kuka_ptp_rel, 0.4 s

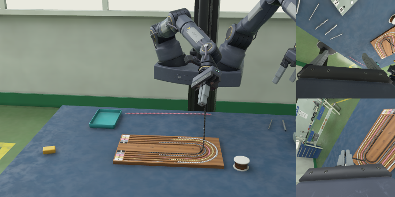R joints -34 80 -6 36 -65 36 117, 773 135 1025, 84 2 -54, -39 -67 -63, 4. L joints 20 37 -10 60 5 87 26, 511 409 1046, -7 -36 -93, 82 -56 16, 110. Torso joints 559. Camera 1914 296 1494, -89 -28 -37, -30 96 -1

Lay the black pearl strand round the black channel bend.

R: PTP_REL {A1 -1.49, A2 -0.58, A3 -0.92, A4 4.24, A5 1.21, A6 4.87, A7 2.47}
R: GRIP(0.0)
